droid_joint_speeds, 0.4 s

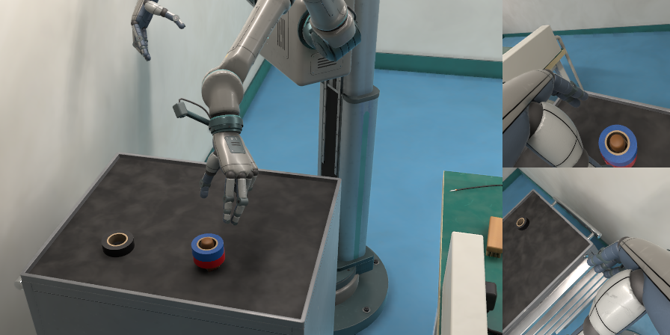R joints 142 45 59 113 119 55 -112, 457 25 246, -33 76 -57, 85 -2 -52, 93, tips 15 -10 122, 21 103 119, 4 105 123, -13 105 119, -28 101 98. L joints 152 19 -26 90 -47 -40 124, 550 580 134, 35 7 -93, 11 -99 -3, 88, tips 15 4 122, 24 -99 121, 6 -99 123, -8 -31 78, -18 -32 70. Torso joints 678. Camera 903 1528 873, -34 -76 -55, -90 43 -3

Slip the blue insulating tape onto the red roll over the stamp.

[0.00, -0.01, 0.00, -0.01, 0.00, 0.00, 0.00, 0.00, 0.000, 0.000, 0.000, 0.000, 0.000, 0.000, 0.000, 0.000, 0.000, 0.000, 0.000, 0.000, 0.000, 0.000, 0.000, 0.42, -0.10, -0.13, 0.33, 0.00, -0.06, -0.09, 0.05, 0.000, 0.000, 0.000, 0.000, 0.000, 0.000, 0.000, 0.000, 0.000, 0.000, 0.000, 0.000, 0.000, 0.000, 0.000, -0.002]
